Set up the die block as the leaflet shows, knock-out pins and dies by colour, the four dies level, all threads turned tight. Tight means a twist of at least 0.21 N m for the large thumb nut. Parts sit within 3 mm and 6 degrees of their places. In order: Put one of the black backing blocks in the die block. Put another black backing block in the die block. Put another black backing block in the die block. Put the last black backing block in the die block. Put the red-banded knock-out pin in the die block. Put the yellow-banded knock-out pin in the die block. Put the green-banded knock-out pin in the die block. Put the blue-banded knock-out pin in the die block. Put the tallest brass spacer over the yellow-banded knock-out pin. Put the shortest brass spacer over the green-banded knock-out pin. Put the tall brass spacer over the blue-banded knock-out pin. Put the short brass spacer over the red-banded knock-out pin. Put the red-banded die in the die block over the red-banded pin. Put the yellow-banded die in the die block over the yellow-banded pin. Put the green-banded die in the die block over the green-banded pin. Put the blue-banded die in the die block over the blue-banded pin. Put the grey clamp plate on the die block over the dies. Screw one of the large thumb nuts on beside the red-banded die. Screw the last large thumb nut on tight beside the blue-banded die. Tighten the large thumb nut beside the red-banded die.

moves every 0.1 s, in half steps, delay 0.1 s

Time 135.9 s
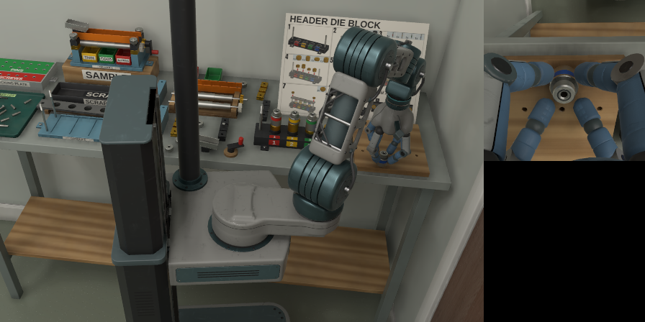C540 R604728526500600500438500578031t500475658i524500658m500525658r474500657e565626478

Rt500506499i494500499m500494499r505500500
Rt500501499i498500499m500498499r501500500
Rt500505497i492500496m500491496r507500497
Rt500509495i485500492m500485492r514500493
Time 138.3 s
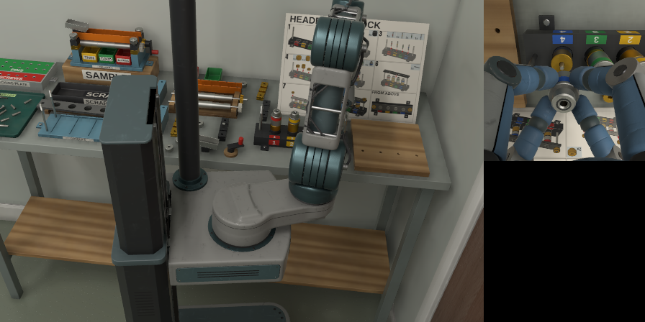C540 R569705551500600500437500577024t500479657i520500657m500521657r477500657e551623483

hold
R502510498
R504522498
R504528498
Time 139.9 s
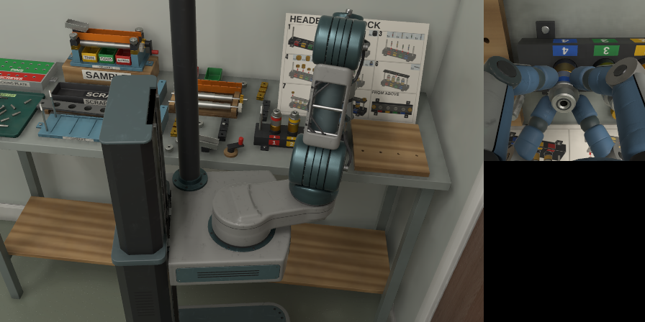C540 R570717551500600500437500578025t500478657i521500658m500522658r477500657e553624486

Rt500495500i505500500m500505500r495500500
Rt500494500i508500500m500507500r494500500
Ri506500500m500505500r496500500
R498496500t500498500
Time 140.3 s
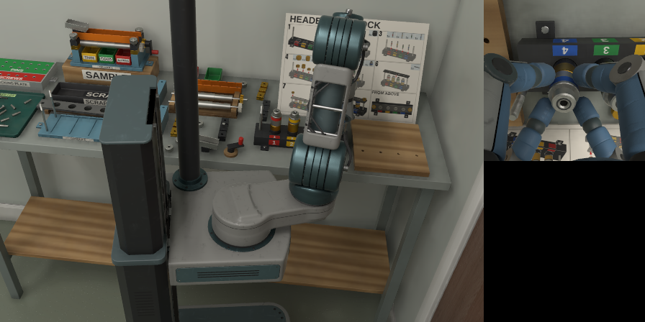C540 R570717551500600500438500578036t500472657i527500658m500528658r472500657e553624486

R498476500500498500500i501500500
R500454500
R500436498
R500430500
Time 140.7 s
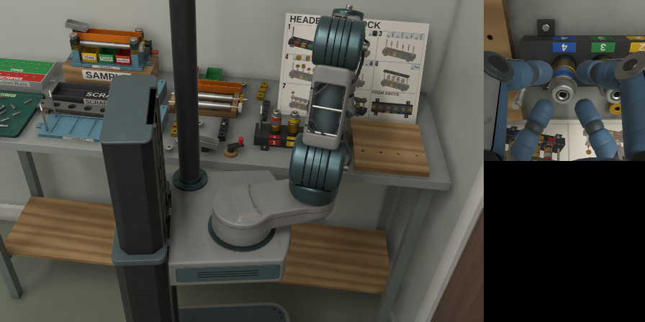C540 R570710551500600501437499578039t500471657i529500658m500529658r471500657e552623483

R500438500
R500456500
R500476500
hold
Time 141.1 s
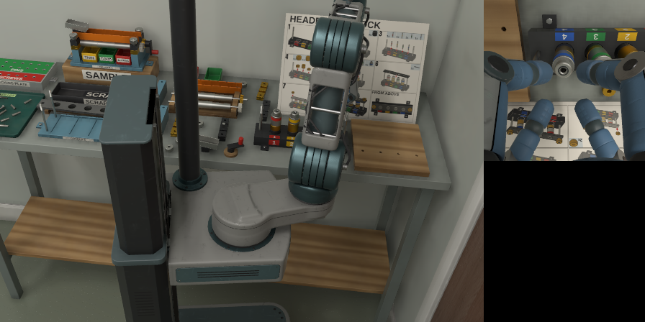C540 R570699551500600501437499578039t500471657i529500658m500529658r471500657e551623481

hold
hold
B499500503
B495500512
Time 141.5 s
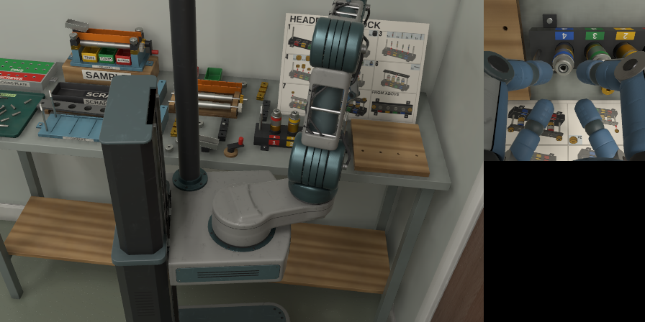C540 R569698551500600500437500578039t500471657i529500658m500529658r471500657e551623482

R500500500 B490500525
B485499539
R498500502500498500500 B480499550
R496500502 B476499558
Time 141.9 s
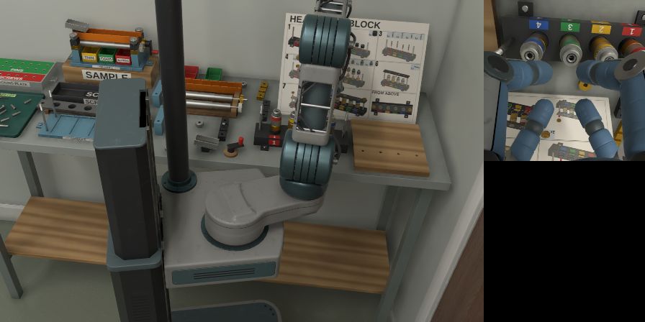C540 R553699558499600500428499570039t500471657i529500658m500529658r471500657e542623487

B473498564
B471498570
B470498572
B470498572
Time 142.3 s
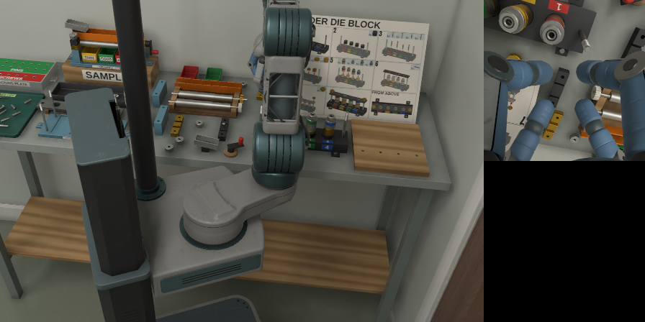C540 R517699566500600500415499553039t500471657i529500658m500529658r471500657e522623495

B471498572
B472498567
B475498561
B478499552
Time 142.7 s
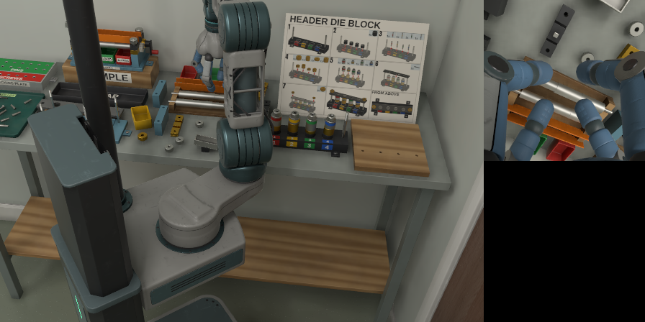C540 R482698567500600500406500534039t500471657i529500658m500529658r471500657e502623498

B482499541
B487499530
R504500500 B493499519
B497499507
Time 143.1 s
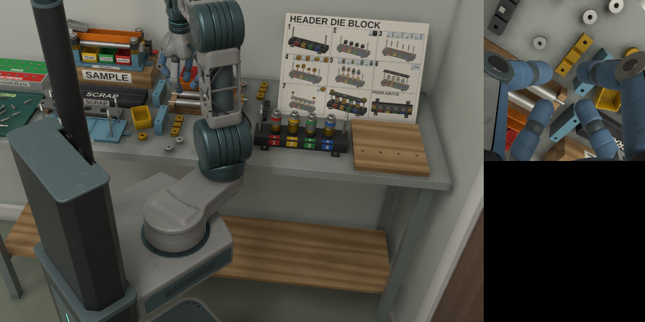C540 R465698564500600500403500524039t500471657i529500658m500529658r471500657e492623498

hold
hold
hold
R496500502500502500500t500498500i501500500m500501500r499500500 B500500500
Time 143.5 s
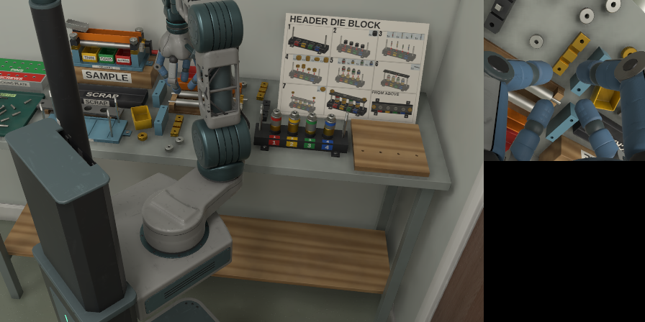C540 R465699564500600500403499524039t500471657i529500658m500529658r471500657e492623498

R475502514500510500500t500486500i513500500m500513500r487500500
R450504530500518500500t500485500i515500500m500515500r485500500
R425506545500520500500
R410508550500522500500
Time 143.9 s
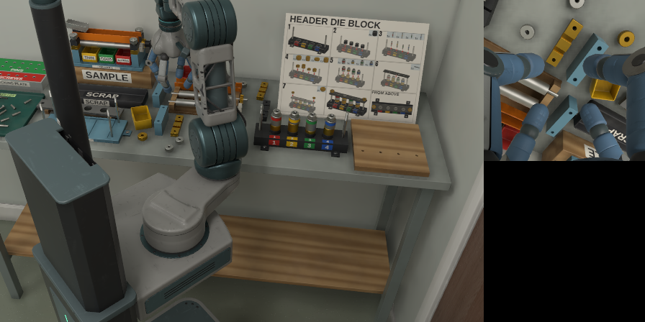C540 R456699570500600500406500534066t500457657i542500658m500542658r458500657e485624505

R404508549500522500500t500498500
R400508547500522500500
R399508539502522500500
R397508533502522500500
